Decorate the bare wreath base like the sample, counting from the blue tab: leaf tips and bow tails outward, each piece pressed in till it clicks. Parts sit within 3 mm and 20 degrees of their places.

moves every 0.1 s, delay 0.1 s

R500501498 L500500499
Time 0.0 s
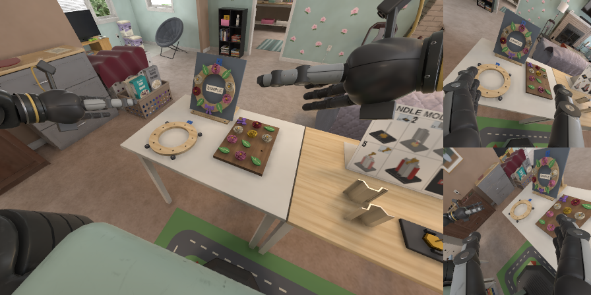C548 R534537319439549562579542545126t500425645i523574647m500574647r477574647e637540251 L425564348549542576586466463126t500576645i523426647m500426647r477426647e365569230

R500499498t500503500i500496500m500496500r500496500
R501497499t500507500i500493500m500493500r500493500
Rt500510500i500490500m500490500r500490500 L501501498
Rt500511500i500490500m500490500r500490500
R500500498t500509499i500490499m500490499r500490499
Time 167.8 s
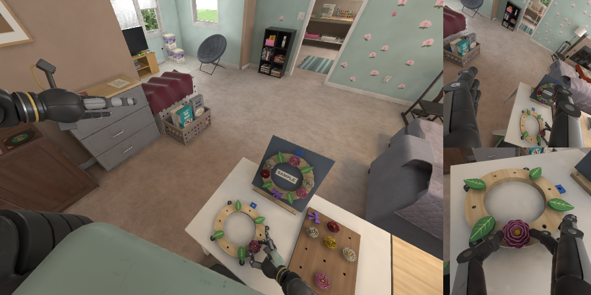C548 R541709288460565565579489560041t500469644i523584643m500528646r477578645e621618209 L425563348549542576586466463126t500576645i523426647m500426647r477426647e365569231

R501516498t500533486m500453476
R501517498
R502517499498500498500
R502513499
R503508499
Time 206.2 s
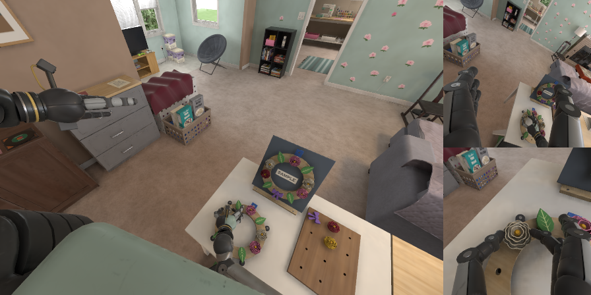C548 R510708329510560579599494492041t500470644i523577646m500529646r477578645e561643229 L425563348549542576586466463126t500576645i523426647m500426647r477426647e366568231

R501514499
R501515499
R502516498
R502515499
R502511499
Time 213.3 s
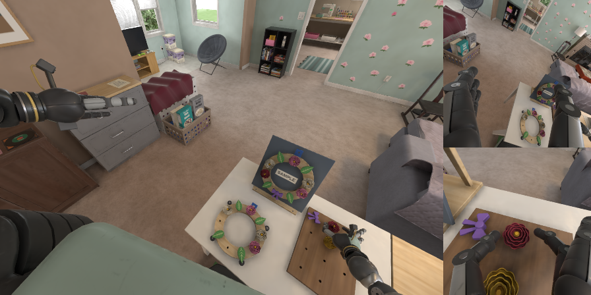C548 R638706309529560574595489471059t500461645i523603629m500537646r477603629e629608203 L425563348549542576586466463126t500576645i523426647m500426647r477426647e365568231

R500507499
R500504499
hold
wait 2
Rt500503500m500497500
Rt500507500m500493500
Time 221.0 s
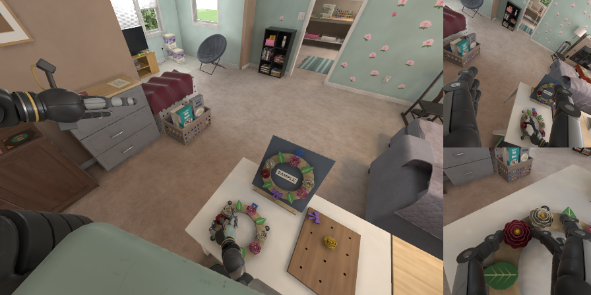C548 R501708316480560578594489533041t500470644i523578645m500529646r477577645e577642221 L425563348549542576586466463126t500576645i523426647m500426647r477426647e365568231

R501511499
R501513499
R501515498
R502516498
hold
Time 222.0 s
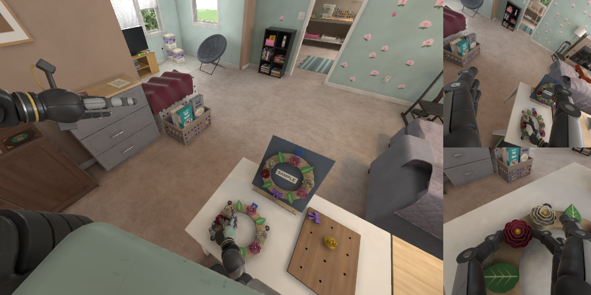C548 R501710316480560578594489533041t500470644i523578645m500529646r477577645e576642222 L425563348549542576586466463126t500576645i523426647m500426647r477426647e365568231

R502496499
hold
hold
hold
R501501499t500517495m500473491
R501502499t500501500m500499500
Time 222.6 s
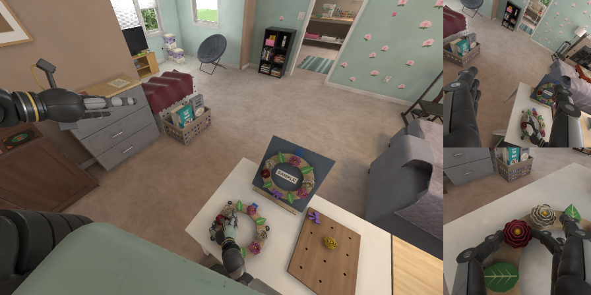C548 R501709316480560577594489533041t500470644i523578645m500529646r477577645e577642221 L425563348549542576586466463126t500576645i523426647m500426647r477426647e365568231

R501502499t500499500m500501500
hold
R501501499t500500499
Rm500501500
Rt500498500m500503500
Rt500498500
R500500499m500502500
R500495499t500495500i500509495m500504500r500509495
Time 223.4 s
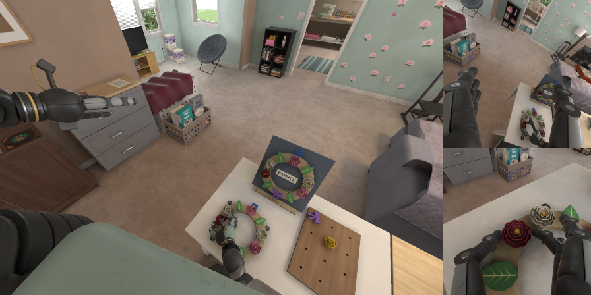C548 R501710316480560578594488533049t500466644i523578645m500533646r477577645e577642221 L425563348549542576586466463126t500576645i523426647m500426647r477426647e365568231

R500488499t500492500i500514492m500508500r500515491
R501480499t500492501i500514492m500508500r500520488
R501474498i500512492r500516489e511497500
R504474491500499500500i500510493r500510493e516496497
R509479482499498500500i500508494r500504496
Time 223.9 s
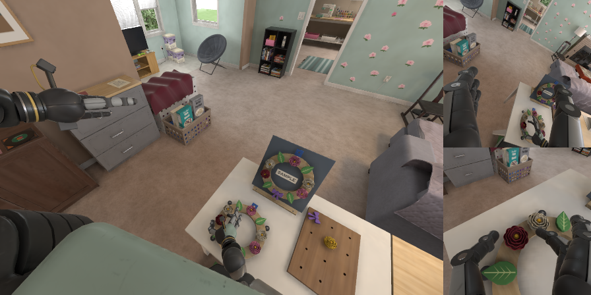C548 R501701316480560578594488533065t500458645i523592637m500541646r477598634e580641221 L425563348549542576586466463126t500576645i523426647m500426647r477426647e365568231

R519488464497497500500i500506496r500504496
R527495448496495499500i500504497
R533499439496493499500r500502498e548478467
R537501435495492499500i500501499e552471468
R539501440495492498500e549466470
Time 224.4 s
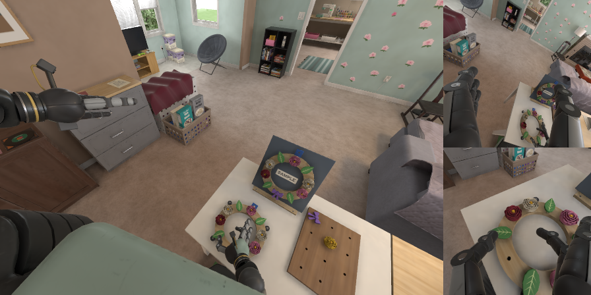C548 R513695295475565572591489541067t500457645i523601630m500542646r477598633e598635208 L425563348549542576586466463126t500576645i523426647m500426647r477426647e365569231

R539501444495492498500r500505495e546462473
R539501450495492498500e543459479
R539502454494492498500e540457483
R538501461495492498500e535457488
R538501466495492497500e532456492
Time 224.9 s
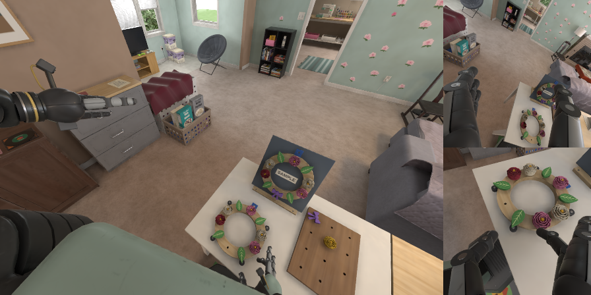C548 R533694266468573561583491555067t500457645i523601631m500542646r477598634e622614196 L425563348549542576586466463126t500576645i523426647m500426647r477426647e365569231

R539501472495492497500
R538501479495492498500
R538502484495492497500
R539501489495492496500
R538501495495492497500
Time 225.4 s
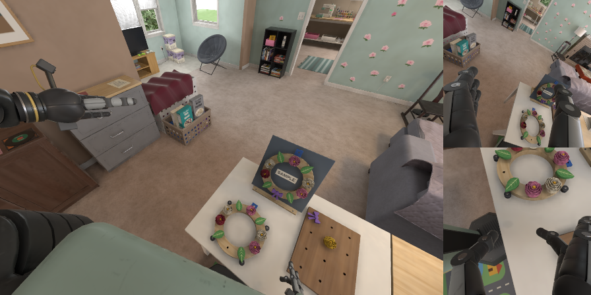C548 R554695252464580549574492567067t500457645i523601631m500542646r477598633e636592193 L425563348549542576586466463126t500576645i523426647m500426647r477426647e365569231

R538501501495492497500
R538501506495492496500
R537501511496492496500
R538501518496491496500
R537501522495491496500
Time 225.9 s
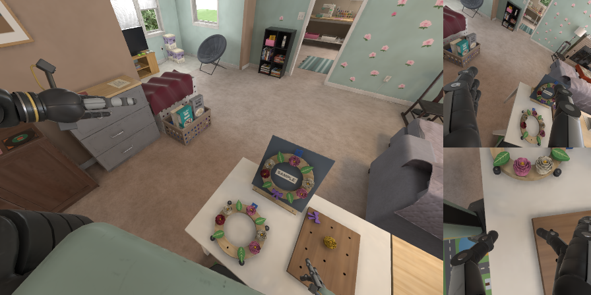C548 R574695253464586537562493578067t500457645i523601631m500542646r477598633e641578194 L425563348549542576586466463126t500576645i523426647m500426647r477426647e365569231

R538501529496492495500
R537501534496492495500i500502498
R537501540496492495500
R538500546496492495500
R537501551496491495500e500516538
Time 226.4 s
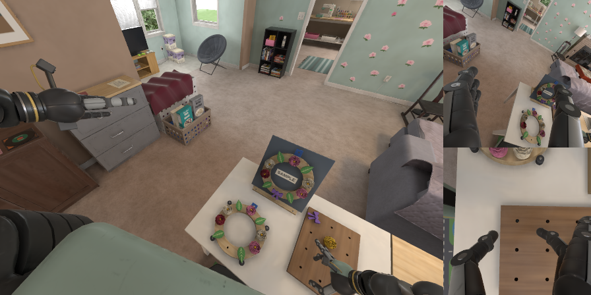C548 R594695270466591525549494587067t500457645i523601631m500542646r477598633e642579201 L425563348549542576586466463126t500576645i523426647m500426647r477426647e365569231

R537501556496491495500i500503497
R537500562497492494500
R535501565497492494500
R533500565498492495500
R527500558498493495500e482504565
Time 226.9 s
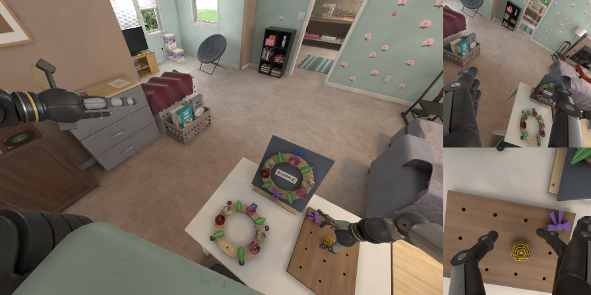C548 R615695301472595514534496594067t500457645i523601631m500542646r477598633e639590227 L425563348549542576587466463126t500576645i523426647m500426647r477426647e365568231

R520503543499496496500
R512505525499498497500
R505509509
R502510502
R501510499
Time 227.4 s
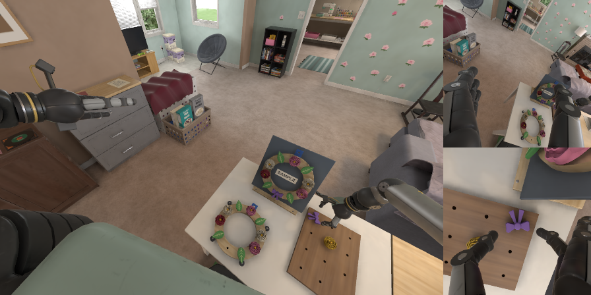C548 R624696321475596510527497596067t500457645i523601631m500542646r477598633e631592250 L425563347549542576586466463126t500576645i523426647m500426647r477426647e365569230

R500508499
R500506499
hold
hold
R500501499
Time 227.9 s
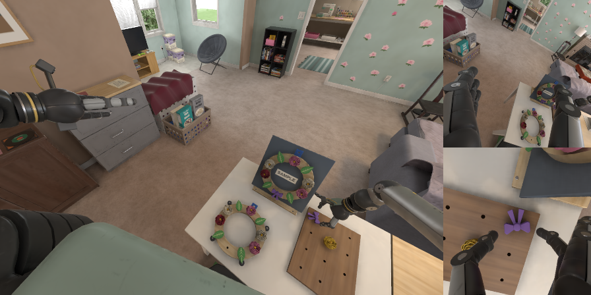C548 R624700321476597510527497596067t500457645i523601631m500542646r477598633e629594251 L425563348549542576586466463126t500576645i523426647m500426647r477426647e365569230

hold
hold
R500509499
R500517499501499500500
R499518499
R501515499
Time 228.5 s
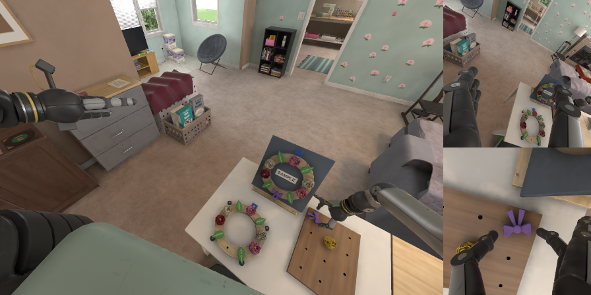C548 R624704321476596510526497596067t500457645i523601631m500542646r477598633e628595252 L425563348549542576586466463126t500576645i523426647m500426647r477426647e365569230

R500511499
R500507499
R500504499
hold
hold
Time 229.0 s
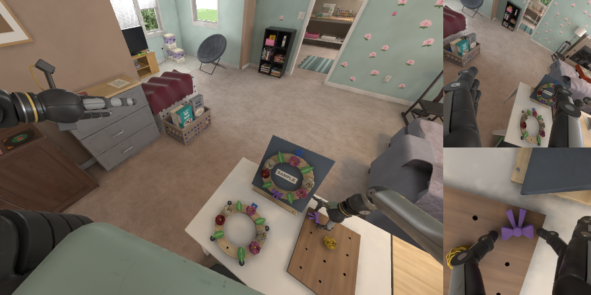C548 R624708321476596510526496596067t500457645i523601631m500542646r477598633e625598254 L425563348549542576586466463126t500576645i523426647m500426647r477426647e365569230

hold
Rt500503500i500502498m500496500
Rt500507500m500493500
Rt500510500m500490500
Rt500503500i500502498m500495500
Rt500514498i500500499m500479496r500503498
Rt500525493i500498502m500462487r500499500
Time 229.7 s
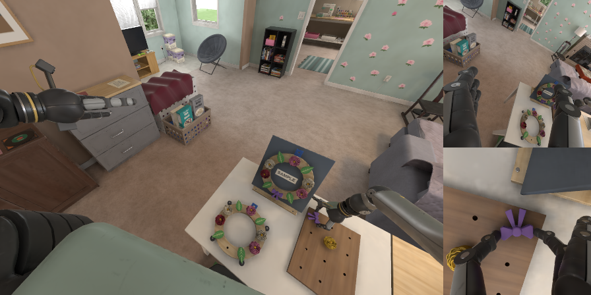C548 R624708321476596510526496596055t500463645i523600632m500535646r477598633e625598254 L425563348549542576586466463126t500576645i523426647m500426647r477426647e365569230

Rt500534488i500495504m500451478r500496503
Ri500495504r500494505
Rt500535488i500494504m500451477r500493505
Rt500533488i500495503m500452477r500493505
R500497500t500533489i500496503m500452478r500494504
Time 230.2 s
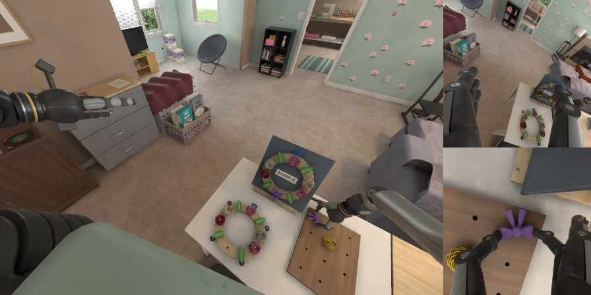C548 R624708321476596510526496596051t500465644i523592638m500534646r477592638e625598254 L425563348549542576586466463126t500576645i523426647m500426647r477426647e365569230

R500492500t500532489i500494504m500453479r500494504
R500484499
R500477498i500498501
R499475494i500499500r500499500
R497478487500498500500
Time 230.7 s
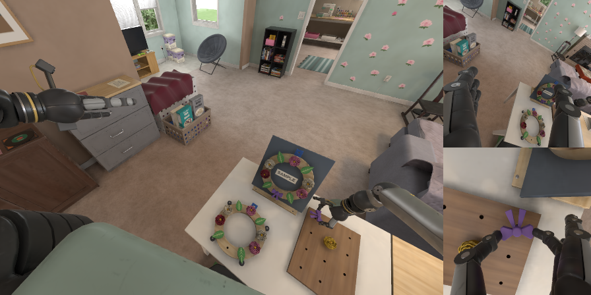C548 R624700321476596511526496596051t500465644i523586642m500534646r477585642e629595251 L425563348549542576586466463126t500576645i523426647m500426647r477426647e365569230

R493485472500496500500i500497501
R487494454500493500500i500496502r500497501e520488460
R482499439500491501500i500495502r500496502
R477500432500489501500i500495502r500495502
R474500433500488501500i500496502r500495502
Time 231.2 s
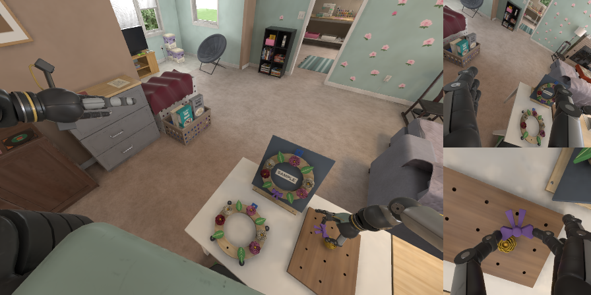C548 R617694299475597508515496599051t500465644i523581644m500534646r477582643e638588232 L425563348549542576586466463126t500576645i523426647m500426647r477426647e365569230

R472501437499488501500
R470501444499488501500
R469501451500488501500
R467501456500488500500
R467501461500488500500
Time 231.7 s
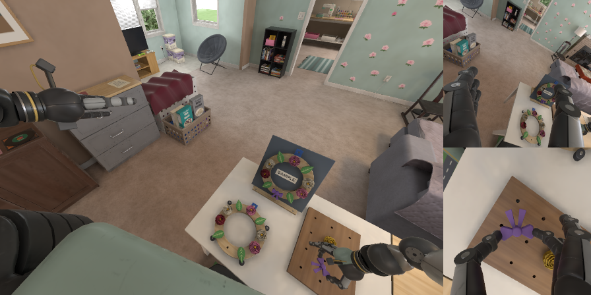C548 R602694268474597502492496600051t500465644i523578645m500534646r477578645e643582212 L425563348549542576586466463126t500576645i523426647m500426647r477426647e365568231

R465501466500487501500e500497494
R464501472500488501500
R463501480500488500500
R460501484499488500500
R459500491500488500500
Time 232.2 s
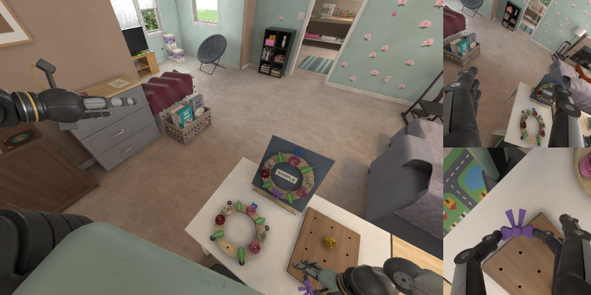C548 R582695253474597495469496595051t500465644i523578645m500534646r477578645e642583209 L425563348549542576586466463126t500576645i523426647m500426647r477426647e365568231

R458501496500488500500
R456501501500488500500
R455501507500488500500
R455501513500488500500e480528546
R453501519500488500500
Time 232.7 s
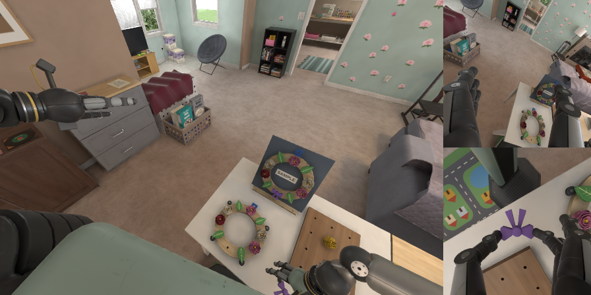C548 R558695253476597490449496586051t500465644i523578645m500534646r477578645e636597222 L425563348549542576586466463126t500576645i523426647m500426647r477426647e365568231

R451501526500488500500
R450501531500488500500
R448501536500488500500e454511570
R446501542500488500500e449495579
R449501545500488500500e445487573
